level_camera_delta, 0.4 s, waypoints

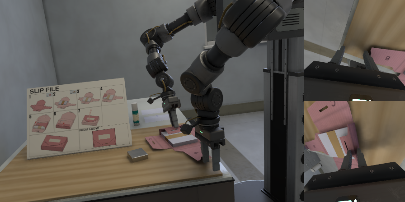R 65 389 1126, 12 90 -41, -25 43 87, 17. L 147 401 773, 1 100 -2, -28 2 96, 56. Base. Camera 432, -2 23 97, 99 10 0

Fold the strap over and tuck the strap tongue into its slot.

R500502501501500500499 L497501507 B500500500
